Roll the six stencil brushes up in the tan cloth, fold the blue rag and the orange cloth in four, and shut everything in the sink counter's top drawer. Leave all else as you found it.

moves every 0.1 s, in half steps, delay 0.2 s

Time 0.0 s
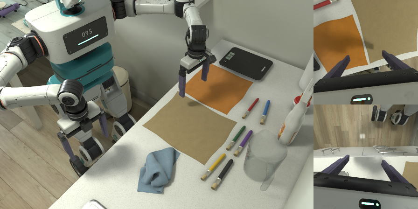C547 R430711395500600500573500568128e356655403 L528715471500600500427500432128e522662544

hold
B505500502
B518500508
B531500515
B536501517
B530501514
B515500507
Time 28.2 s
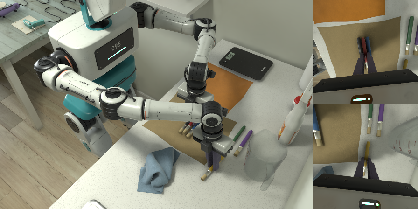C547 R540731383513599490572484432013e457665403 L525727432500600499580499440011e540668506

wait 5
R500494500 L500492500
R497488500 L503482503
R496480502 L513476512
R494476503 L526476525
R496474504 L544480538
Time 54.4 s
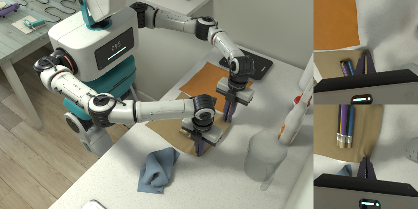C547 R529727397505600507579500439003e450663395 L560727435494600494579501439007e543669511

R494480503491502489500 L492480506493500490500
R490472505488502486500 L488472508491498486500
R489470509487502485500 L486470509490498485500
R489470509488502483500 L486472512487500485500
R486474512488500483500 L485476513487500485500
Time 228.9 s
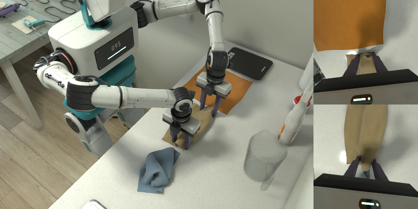C547 R512731410503600506580501440048e440642391 L543731449495600495579501439049e544646525

R503504500 L499500499499500499490
L499502499
L501502499500500500500
hold
R500502500500500500490 L500502500500500500490
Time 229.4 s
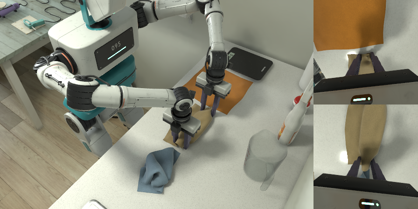C547 R512731410504600505580500440038e440642391 L543731449496600494579500439039e544646526

R500502500500500500490 L500500500500500500490
R500504500500500500490 L500502500500500500490
hold
R501502499500500500503
L501500499
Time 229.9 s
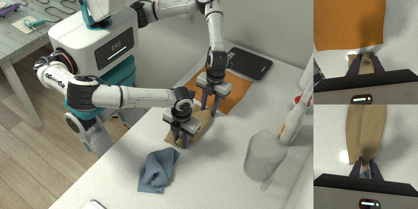C547 R512731410503600506580501440029e440642391 L543731449495600495579500439039e544646525

R500504500499500499490 L501502499500500500490
R500504500499500499490 L501502499500500500490
hold
L500502500500500500503
R501504499500500500503
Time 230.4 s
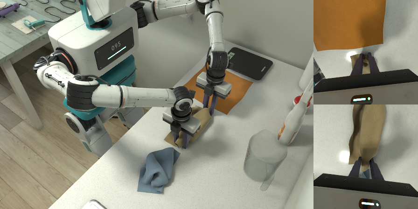C547 R512731410504600505580500440031e440642391 L543731449495600495579501439020e544646525

R500502500
R500502500500500500490 L501502499500500500490
R500504500 L501502499500500500490
L499502499500500500490
hold
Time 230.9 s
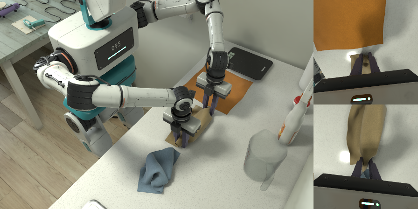C547 R513731410504600505580500440022e440642391 L543731449495600495579501439023e544646525

L500502500
hold
R500502500500500500493 L500502500500500500493
R500502500500500500493 L500502500500500500493
R501504499 L500502500500500500493
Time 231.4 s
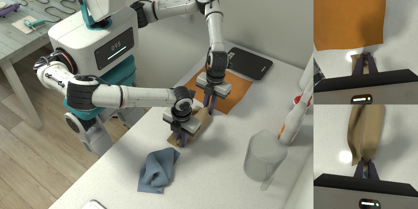C547 R513731410504600505580500440014e440642391 L543731449495600495579501439015e544646525

hold
hold
L501502499500500500494
R500502500 L501500499500500500494
L500502500500500500494
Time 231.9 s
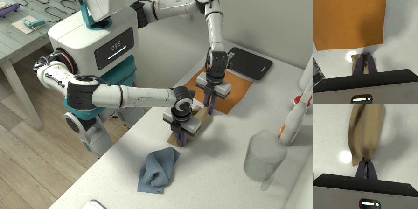C547 R513731410504600505580500440008e440642391 L543731449496600495579500439013e544646525

hold
R501504499
hold
hold
R500502500
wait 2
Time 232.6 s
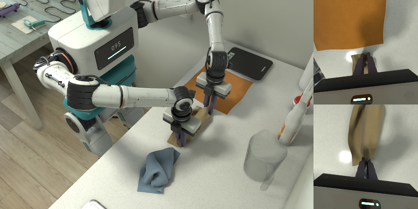C547 R513731410504600505580500440008e440642391 L543731449496600495579500439012e544646525

hold
R501504499
hold
R500502500
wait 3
L501500499
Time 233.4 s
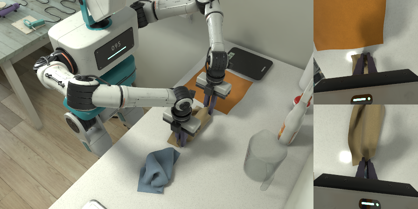C547 R513731410504600505580500440008e440642391 L543731449496600495579500439012e544646525

hold
L499502499
hold
hold
hold
hold
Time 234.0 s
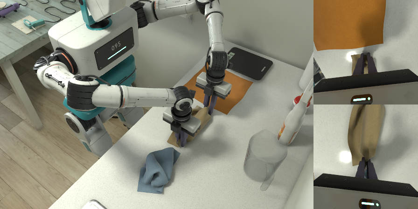C547 R513731410504600505580500440008e440642391 L543731449496600495579500439012e544646525

R500504500
hold
R500502500
hold
hold
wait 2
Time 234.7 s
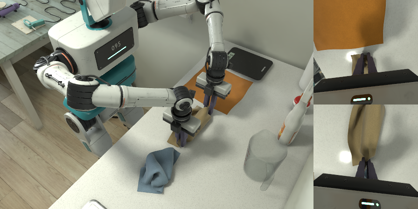C547 R513731410504600505580500440008e440642391 L543731449496600495579500439012e544646525

hold
hold
hold
hold
hold
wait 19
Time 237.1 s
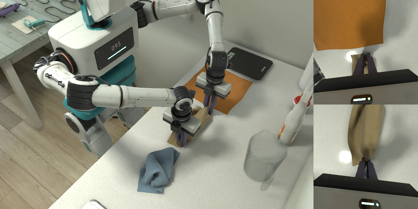C547 R513731410504600505580500440008e440642391 L543731449496600495579500439012e544646525

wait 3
R501498499498500496500 L501494499497500497500
R503490497495502493500 L501488499493500493500
R503482497491502489500 L503482497491500489500
R504476498491502486500 L503476497488498486500
R507476495490502485500 L506476497487498485500
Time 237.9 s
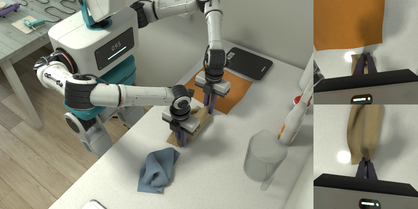C547 R513730409508600503579496439007e438640391 L543730448499600492579496439011e544645527

R508480494488502483500 L507480495487500485500
R508484494488502483500 L507484493488500486500
R508486494490502485500 L507486493488498486500
R508486494490502485500 L508486494488498483500
R508488494487502485500 L508488494488498483500
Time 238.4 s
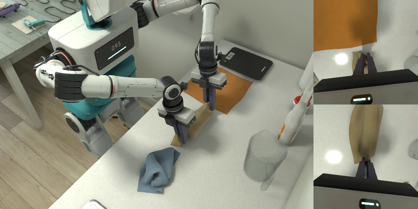C547 R515725408522597492576477439007e433633391 L545724447513597480578477442012e543641533

R508488494487502485500 L508488494487498485500
R508486494488500483500 L508488494487498485500
R507486493488500483500 L508486494488500483500
R508486494488502483500e491494497 L507486493488500483500e493486505
R508486494488502483500e494498497 L508486494490498485500
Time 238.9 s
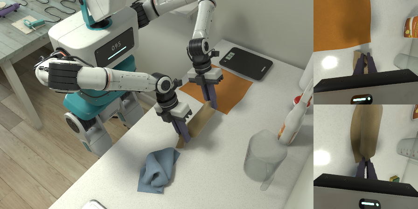C547 R517721407537591480571459442007e430627393 L547721445528591469574459447012e542638537

R508488494488502486500e496492504 L508486494490498485500
R507488495491500489500e497496503 L506490497490498488500
R506492497493500490500e497504494 L504492498491500492500
R503496497
hold
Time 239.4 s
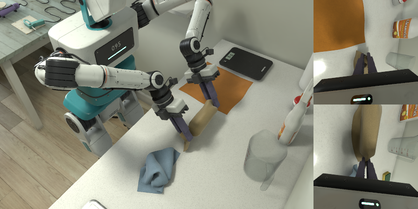C547 R519717405548583471564444446007e429625394 L549717444541582461568444453012e541635538

hold
hold
hold
hold
hold
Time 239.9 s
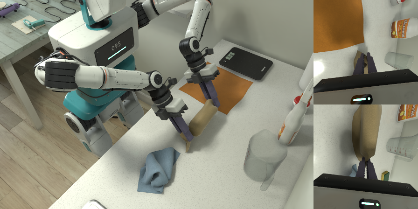C547 R519717405549582470563443447007e429625393 L549717444541582460568443453012e541635539

R503496497496500496500 L504498496497498494500
R507494493494502492500 L508494494493498490500
R512492490491502486500 L511492491491500486500
R515490490488502483500 L515490490488498483500
R515492490485502484500e508514494 L517492488487498482500
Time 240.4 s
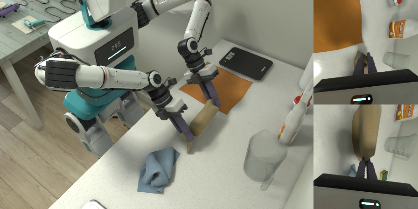C547 R520716404552579467560439448007e429625394 L550716443545578457565438456012e541636538

R515494487484502482500e509528484 L517494488487498482500
R515498487487502482500 L517498488487498482500
R518500487488502481500 L515502487487500482500
R517504488485500481500 L517502488485498481500
R515504490487500482500 L515504490485498484500
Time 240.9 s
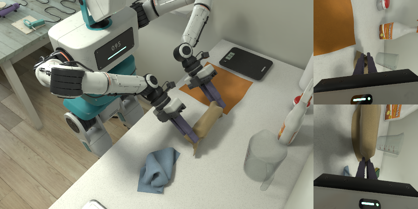C547 R525715400563564456547423456006e431630392 L555715440558564450554423465012e542638536

R511504491488502486500 L511504491488500486500
R508502494493502490500 L507502493493500490500e501510484
R504500496497500494500
L501498499499500499500
R500500500 L500500500
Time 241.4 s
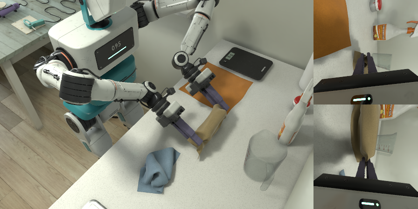C547 R528716398570551450536414464006e436636392 L558716437566550444544414474012e544644532

hold
hold
hold
hold
L499500499
hold
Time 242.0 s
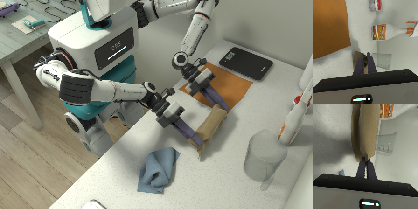C547 R528716398571550450536414464006e436636391 L558716437566550444544414475012e544644532

hold
hold
R501494499 L501494499
R504488496 L504486498
R507480495503500500500 L507480495500500503500
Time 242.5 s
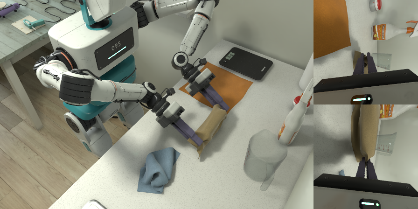C547 R528716398571550450536414464006e436636391 L558716437566550444544414475012e544644532

R508476494504500501500 L510476493
R510476493503500503500 L510474493500500503500
R510480493 L511478494502500504500
R507490493503500500500 L510490495
R505502494 L507504495
